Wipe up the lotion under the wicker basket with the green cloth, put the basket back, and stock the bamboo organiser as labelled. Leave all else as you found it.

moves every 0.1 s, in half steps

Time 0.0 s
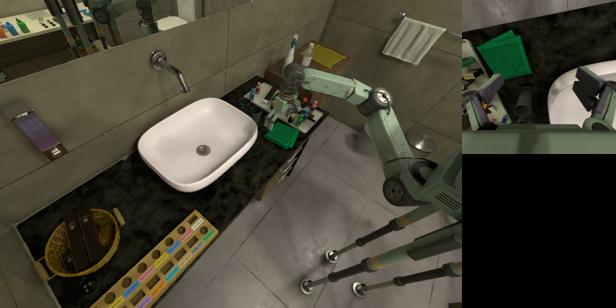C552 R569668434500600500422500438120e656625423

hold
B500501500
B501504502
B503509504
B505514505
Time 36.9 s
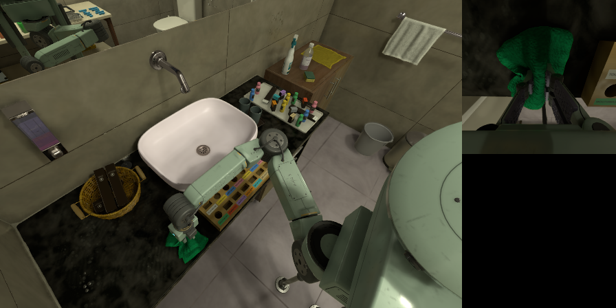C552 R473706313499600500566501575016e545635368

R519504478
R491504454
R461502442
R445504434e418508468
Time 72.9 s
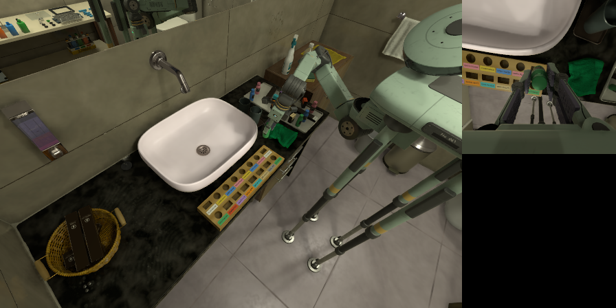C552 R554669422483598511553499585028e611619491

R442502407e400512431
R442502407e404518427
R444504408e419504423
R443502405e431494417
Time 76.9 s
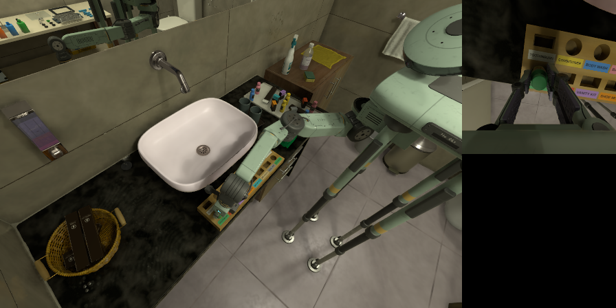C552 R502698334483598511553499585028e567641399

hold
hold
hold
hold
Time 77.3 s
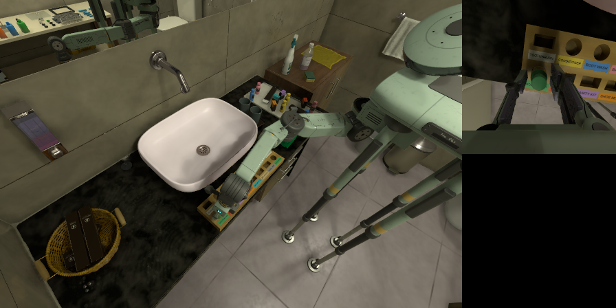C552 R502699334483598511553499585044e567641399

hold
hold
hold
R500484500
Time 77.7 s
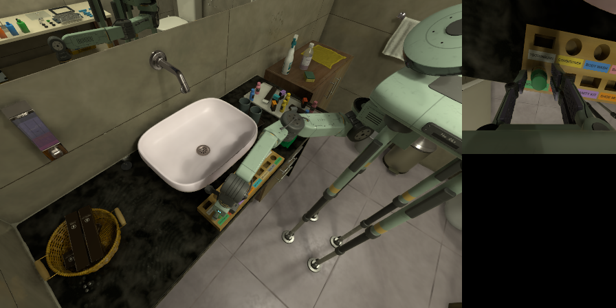C552 R502698334483598511553499585044e567641399

R499462502
R504432506
R511414518
R525422549
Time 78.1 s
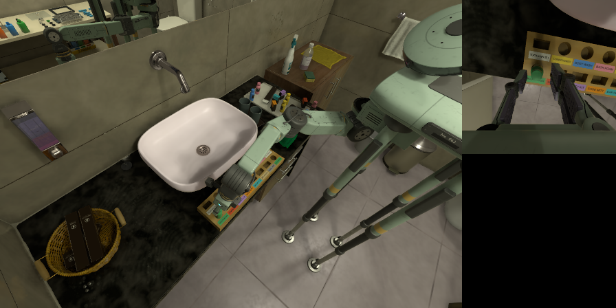C552 R503685336483598511553500585044e568635400

R541454579500502500500e497450607
R552478597
R555492599501504498500
R555498601
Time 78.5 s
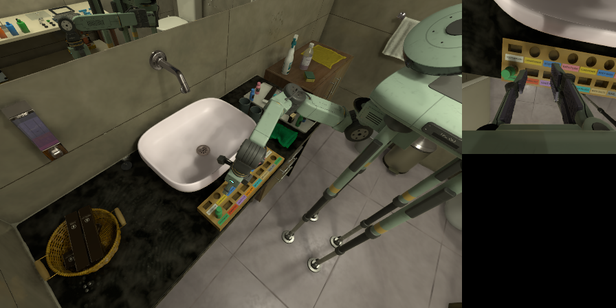C552 R511679352482598511554500584044e569625425

R556500603
R555498601499504497500
R555498599
R555500601e536510603
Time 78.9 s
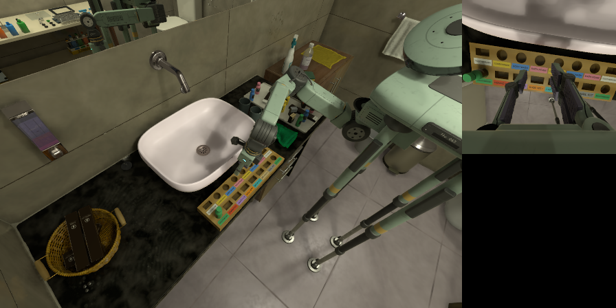C552 R525678376482598511556501583044e576621450

R556500601502502496500e537526601
R556498601501504498500e547520597
R555498599501504498500
R555498601501504498500
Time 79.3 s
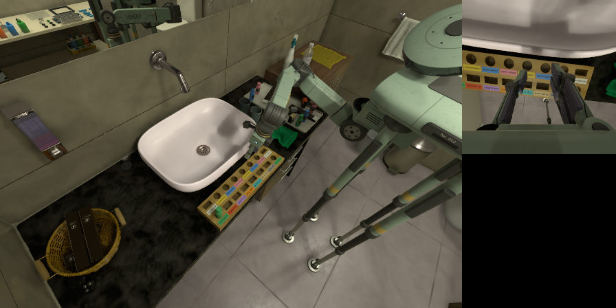C552 R535677395482598512557501582044e586624471

R554498602
R556498601501502498500
R556500601501504498500e583516577
R555498601e590514571
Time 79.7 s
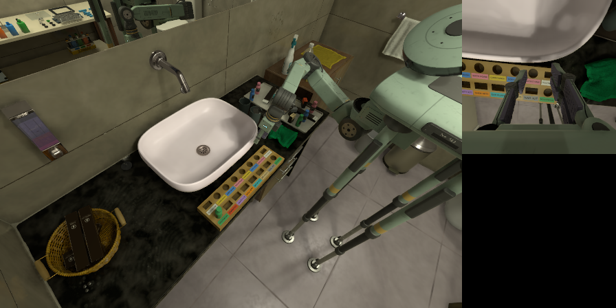C552 R548677419483598512559500581044e604626489

R554498602e605504564
R555498599501502498500
R556498601501504498500
R555498601501504498500
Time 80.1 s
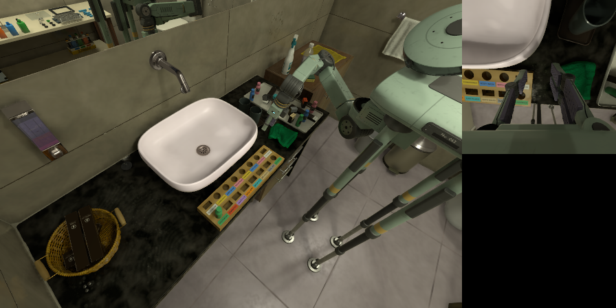C552 R560676441483598513561500580044e627628502

R555498601
R555498601501504498500
R555496601e614522516
R555496599e615516505
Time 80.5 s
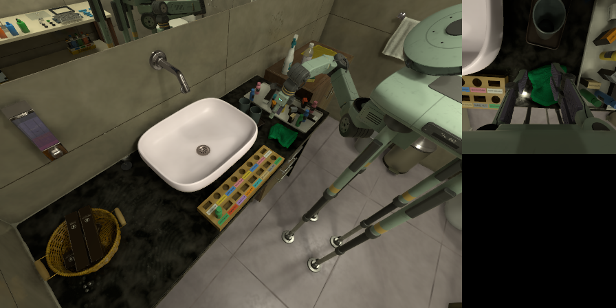C552 R572676462484598513562500578044e652634508

R555498599500502500500e621496490
R555498601500504500500e615500485
R554496598501504498500
R555496601501504498500
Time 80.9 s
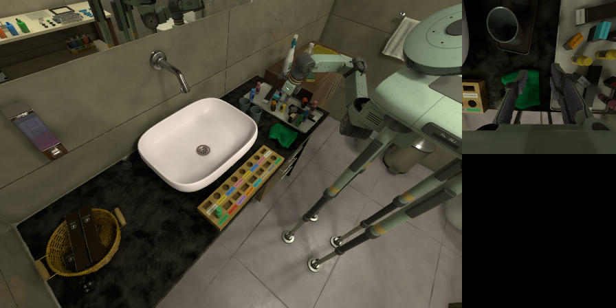C552 R584675484484598513564500577044e676636506

R554498598
R554498598e571510476
R555500599500504500500e567494470
R555504601e559500472
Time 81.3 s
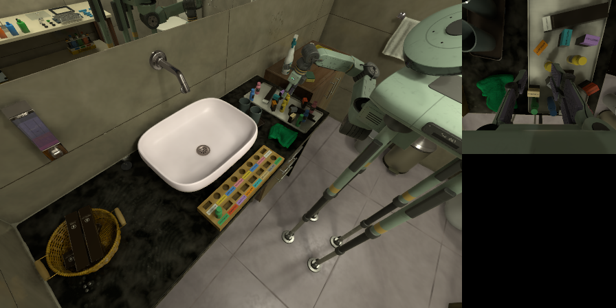C552 R595675505485598513565501576044e692639501

R553510600503504499500e547516480
R550524592503504499500
R542536575
R526540548
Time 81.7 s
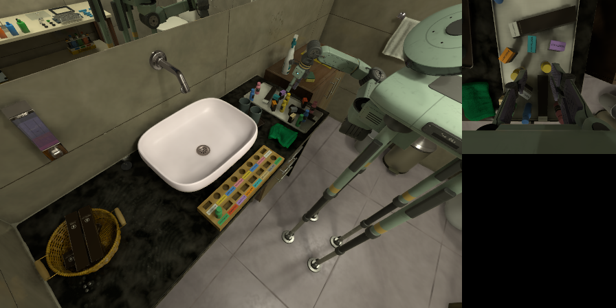C552 R606679525485598513567500574044e700644497

R510536520
R502522505
hold
hold
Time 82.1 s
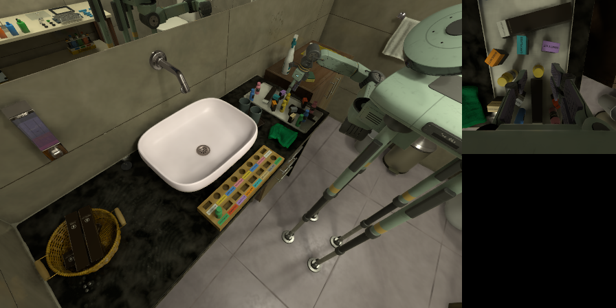C552 R608684528485598514567500574044e701647497

hold
hold
hold
hold
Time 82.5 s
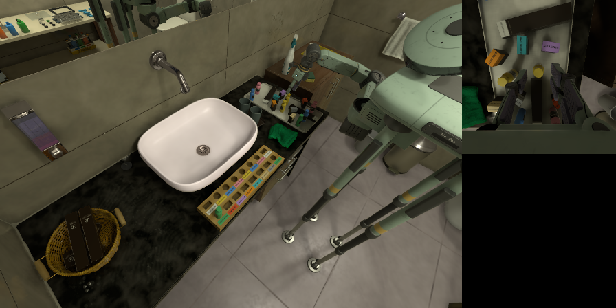C552 R608684527485598514567500574044e701647497

R498516499
R498536499
R500554500
R502560501
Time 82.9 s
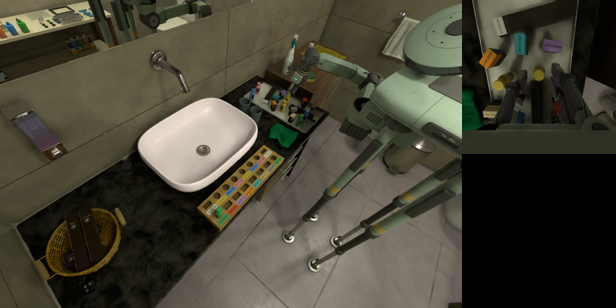C552 R607691527485598514567500574044e702650497

R500554500
R500542500
R500522500
R501508498
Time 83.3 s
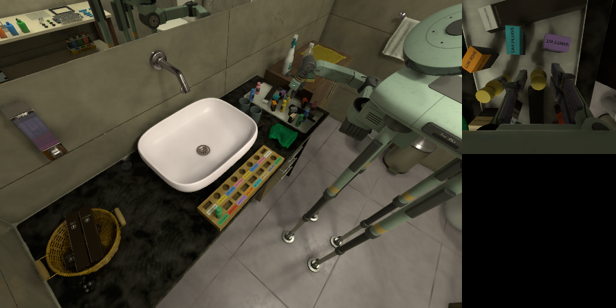C552 R608700528485598514567500574044e703655496

hold
hold
R500500500500500500480
hold
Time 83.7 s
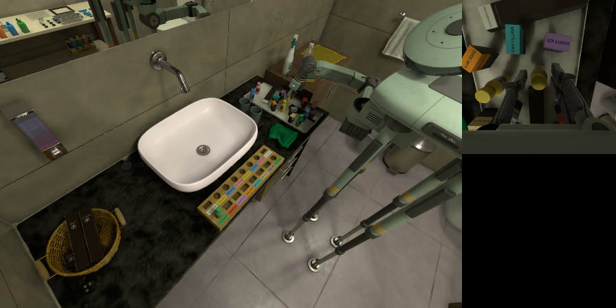C552 R608700527485598514567500574043e703655496

hold
hold
hold
hold
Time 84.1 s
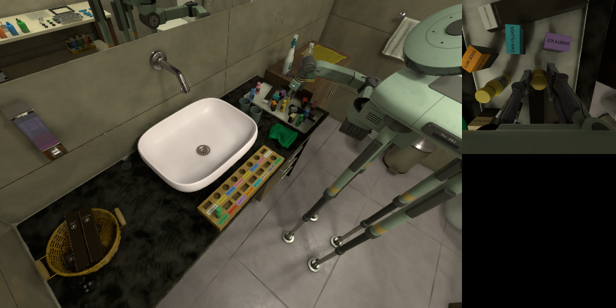C552 R608700527485598514567500574028e703655496

hold
R500500500500500500495
hold
hold
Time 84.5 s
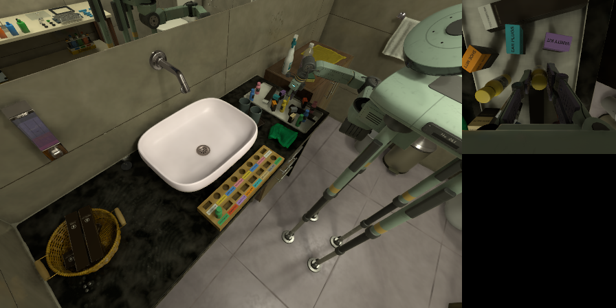C552 R608700527485598514567500574028e703655496

hold
hold
R500482500
R498462499
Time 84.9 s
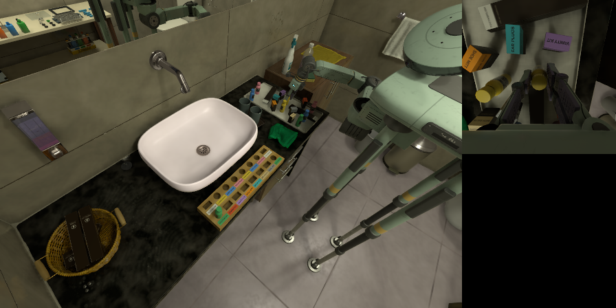C552 R608699527485598514567500574028e703654496

R494432493
R490410484
R479406468
R467410452e468452512
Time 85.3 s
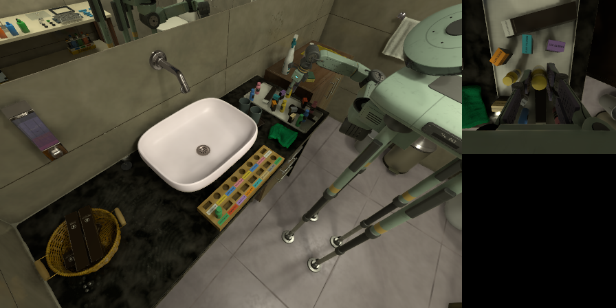C552 R605682524485598514567500574028e700645497

R456428433
R450448422
R444466412
R442480407499502502500
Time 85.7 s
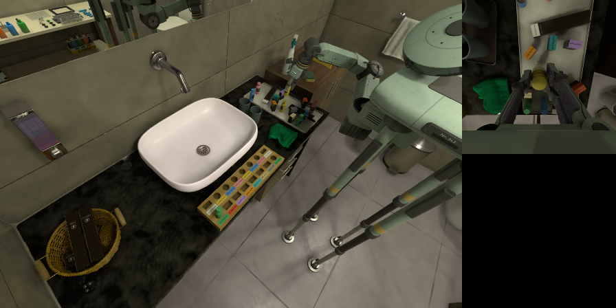C552 R595669507485598515567499574028e691635500

R440490406
R441494409
R440496406498500499500
R441498404
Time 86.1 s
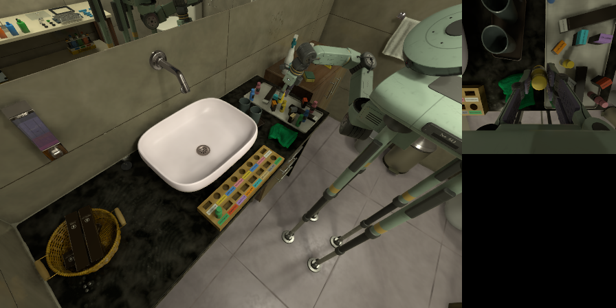C552 R582668487485598515568499573028e676626503

R440498406e412466505
R441496409499502502500e406474503
R440496406e391494506
R440496406e388494499
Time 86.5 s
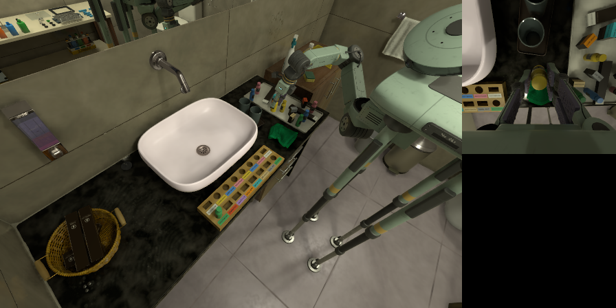C552 R569667467486598515569499573028e655621504

R440496406e390486486
R440494406e383498481
R440496406499502502500e385500473
R440498406e393486459
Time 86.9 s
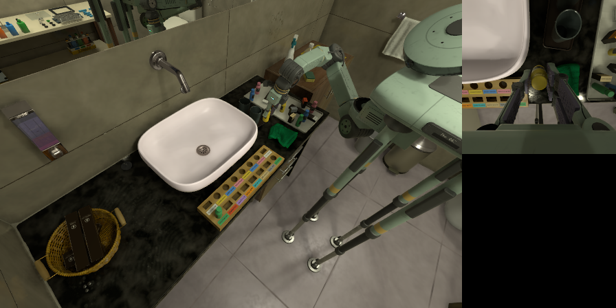C552 R557666446486598515569499572028e630619499

R442496407e395494455
R442494407e392510452
R441496409498500499500e401502443
R440496406e412490433
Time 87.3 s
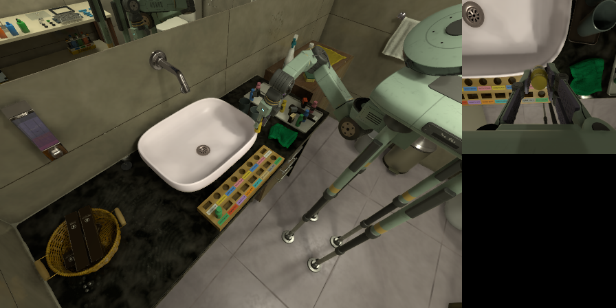C552 R544665426486598514570499572028e607618488

R442494407499502502500e420486425
R442496407e426490421
R441496409e432494420
R438496405
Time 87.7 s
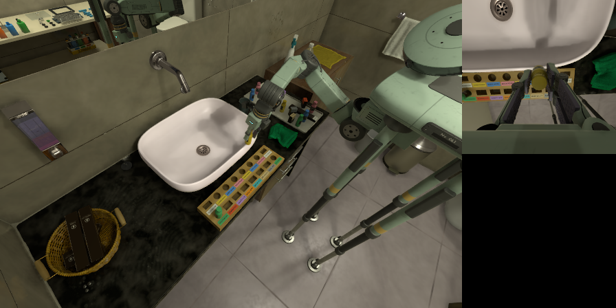C552 R531664405487598514570499571028e590616470

R441496409
R441496409
R441496409499502502500
R439498408
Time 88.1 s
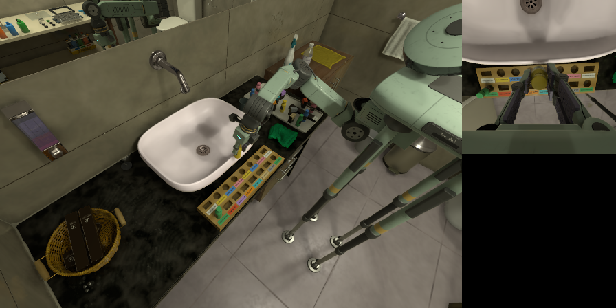C552 R518664385487598515571499571028e578617449

R441506409
R440516410
R446532417
R453544430
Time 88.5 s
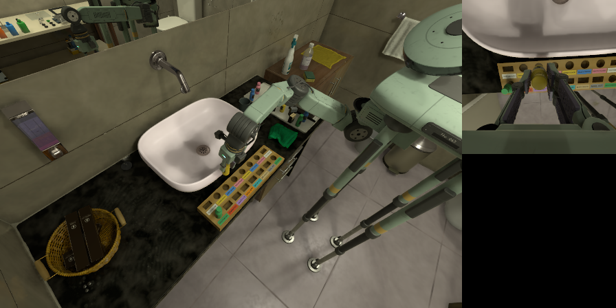C552 R508666368487598514571499570028e571622426

R465556448
R471566462499500502500
R481576475
R488576488
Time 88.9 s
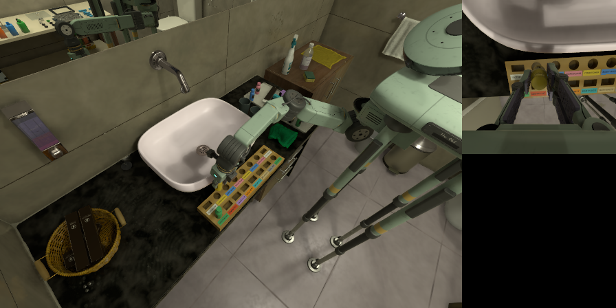C552 R500681356487598515571499570028e568630415

R494564495499500502500
R498544499
R500522500
hold
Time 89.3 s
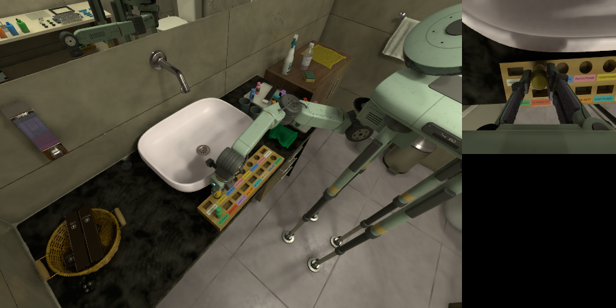C552 R500691355486598514571500570028e566634416

hold
hold
hold
R500500500
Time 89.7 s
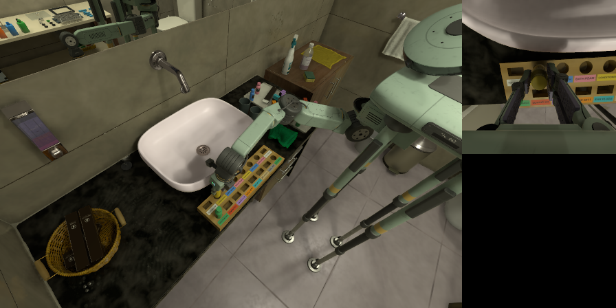C552 R500691355486598514571500570028e566634416

hold
hold
R500504500
R500510500
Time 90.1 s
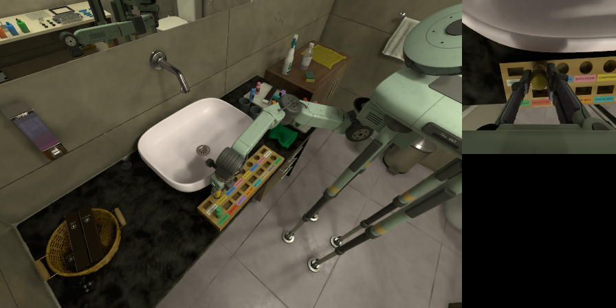C552 R500691355486598514571500570028e566635416

R500514500
R500516500
R500518500
R500520500
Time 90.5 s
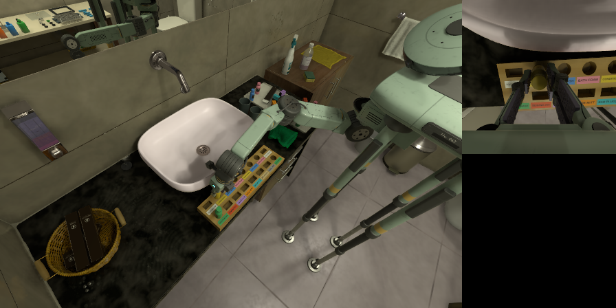C552 R500695355486598514571500570028e566636416

R499522502
R499520502
hold
hold
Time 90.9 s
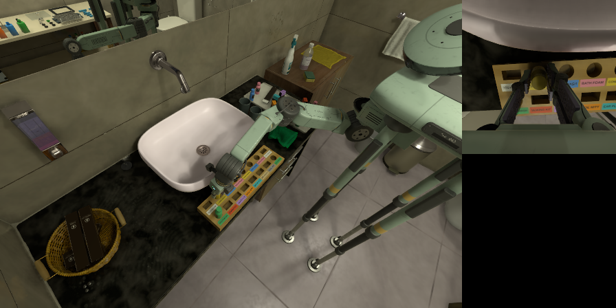C552 R500699355486598514571500570028e565638417

R502500501
hold
R500500500
R501500498502500501516
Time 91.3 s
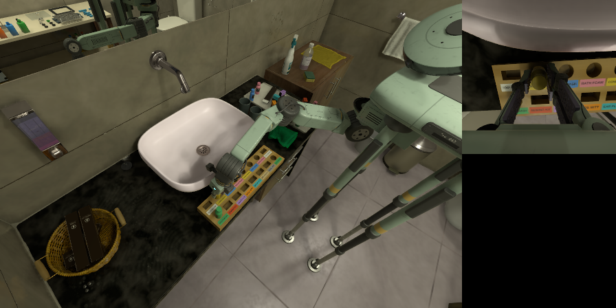C552 R500699356486598514571500570028e565638417

R501500498
hold
hold
hold
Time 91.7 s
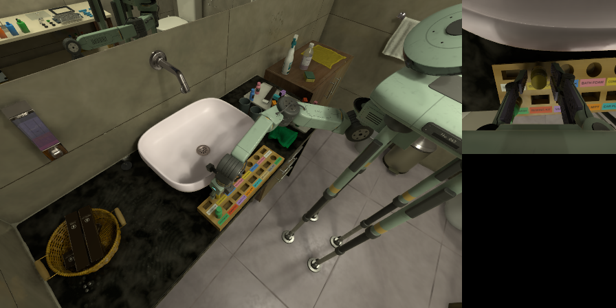C552 R500699355485598515571500570044e566638417

hold
hold
hold
R500484500
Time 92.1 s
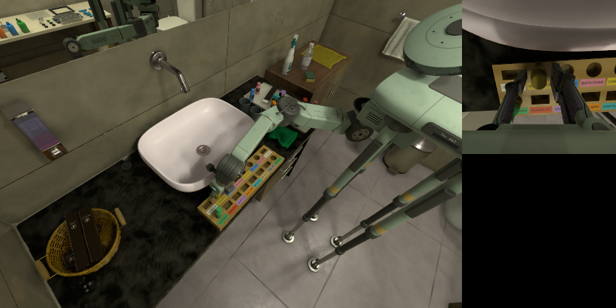C552 R500699355485598515571500570044e566638417

R501462503
R505432509
R512410521
R527410541
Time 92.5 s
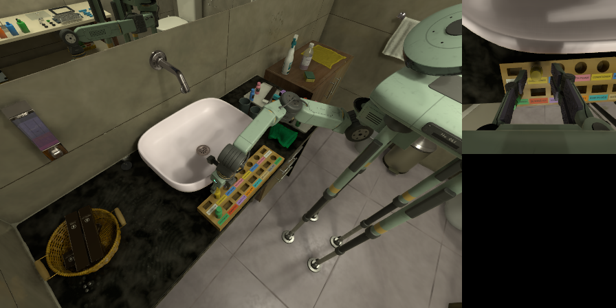C552 R501685358485598515571500570044e567631418

R540424561
R550444578499502497500
R557464586499504497500
R562482593e532480610
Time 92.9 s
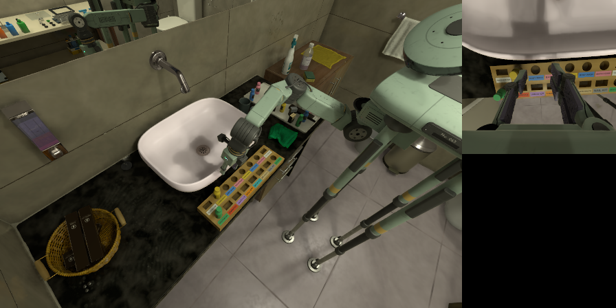C552 R511673373485598515572501569044e572622437

R563494596501502498500
R563502596501502498500
R562506593
R563506596501502498500
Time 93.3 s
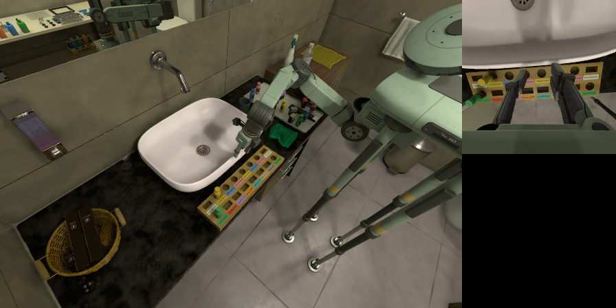C552 R525672393485598515573501569044e582618460

R562506595
R562506595501502498500
R562506593e572506582
R564504594499502497500e577512580
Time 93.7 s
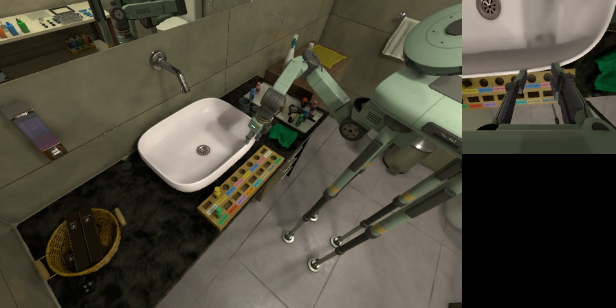C552 R538673413485598515573501568044e597618479

R563504596499504497500e583514577
R563506596
R563506596
R562504593501502498500
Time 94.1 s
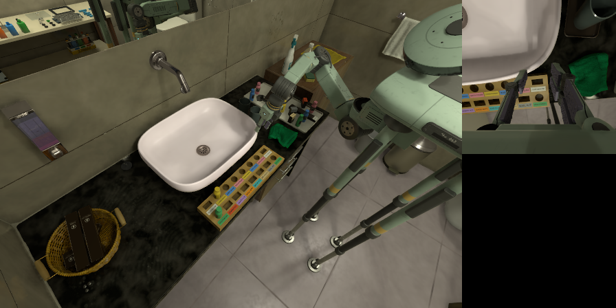C552 R551674434486598515575501567044e617621495

R562506593
R565506592501502498500e603532544
R566504590
R570504590501502498500
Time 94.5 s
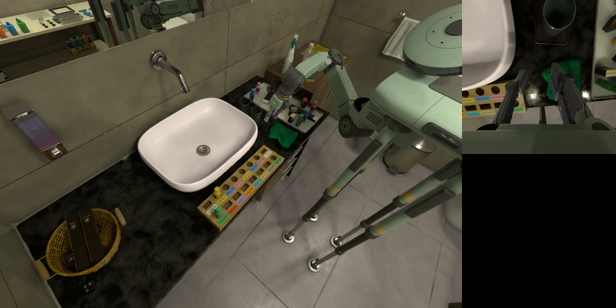C552 R565675454486598515575501566044e640627505

R571504588501502498500
R574504583
R578504583501502498500e627512493
R579504577e627506482
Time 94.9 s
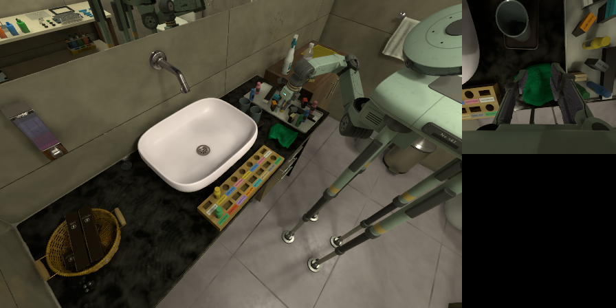C552 R581676472486598516576500565044e667633507

R583504574500502500500
R584504570500504500500e620520465
R589504566e620506450
R594504559
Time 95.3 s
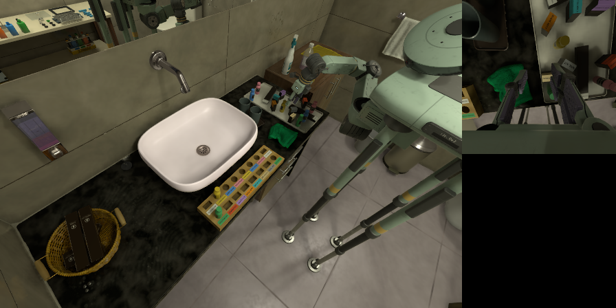C552 R600676488486598516577500563044e694637499

R597504556
R601504554501502498500e605528432
R601504549e595508421
R602506546501502498500e586518419
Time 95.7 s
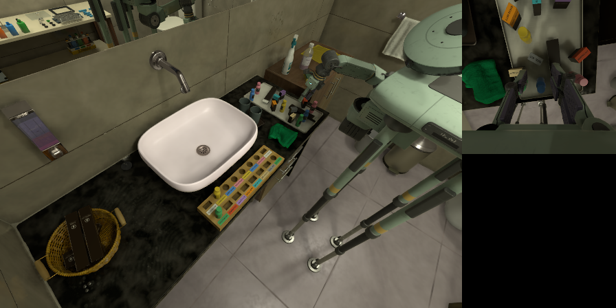C552 R621677499487598516578500563044e716643485

R602510546
R596516545500502500500e563524421
R587522541e554506422
R562526527501502498500
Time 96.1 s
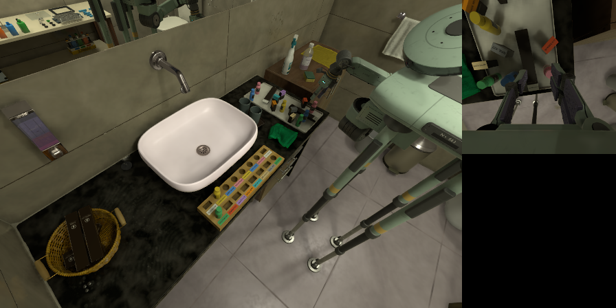C552 R642681508486598516578501562044e731648467

R531526514
R510518507
hold
R500500500
